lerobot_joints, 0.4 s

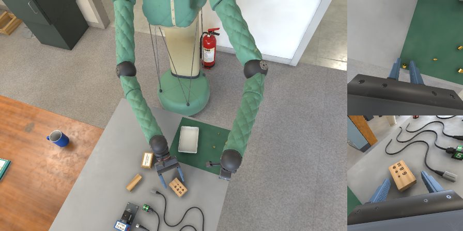R joints 55 -5 -51 49 -150 37 9, 1068 244 27, 67 47 -58, 57 -82 0, 83. L joints 56 37 -46 59 -120 92 -81, 966 473 21, 0 -7 -100, -100 4 0, 24. Torso joints 763. Camera 1277 421 1168, -44 -21 -87, -23 97 -11
{"right_j1.pos": 54.7, "right_j2.pos": -5.3, "right_j3.pos": -51.1, "right_j4.pos": 48.8, "right_j5.pos": -150.2, "right_j6.pos": 36.9, "right_j7.pos": 8.6, "right_grip.pos": 75, "left_j1.pos": 56.4, "left_j2.pos": 36.9, "left_j3.pos": -46.4, "left_j4.pos": 59.1, "left_j5.pos": -120.1, "left_j6.pos": 92.3, "left_j7.pos": -81.0, "left_grip.pos": 21, "t1.pos": 762.8}

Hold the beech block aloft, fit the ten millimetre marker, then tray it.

{"right_j1.pos": 55.1, "right_j2.pos": -6.4, "right_j3.pos": -51.3, "right_j4.pos": 45.9, "right_j5.pos": -149.8, "right_j6.pos": 34.8, "right_j7.pos": 7.8, "right_grip.pos": 73, "left_j1.pos": 56.1, "left_j2.pos": 36.9, "left_j3.pos": -46.5, "left_j4.pos": 59.0, "left_j5.pos": -120.1, "left_j6.pos": 91.8, "left_j7.pos": -81.1, "left_grip.pos": 21, "t1.pos": 762.8}
